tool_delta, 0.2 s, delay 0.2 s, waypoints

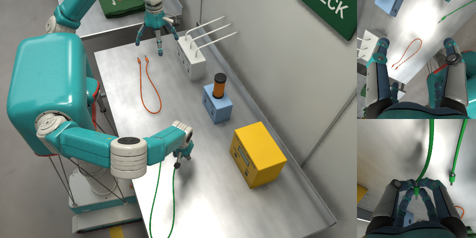R 10 1039 596, 6 98 20, -53 -14 84, 15, tips 0 -13 123, 13 0 123, 0 16 124, -15 0 124. L -86 682 868, 0 100 0, 20 0 -98, 126, tips 0 73 123, 73 0 123, 0 -73 123, -73 0 123. Base. Camera 1107, -1 80 59, 100 1 0

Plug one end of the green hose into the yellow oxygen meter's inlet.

R482425489508491559485t500506497i491500496m500490496r510500496 L500500500 B500500500
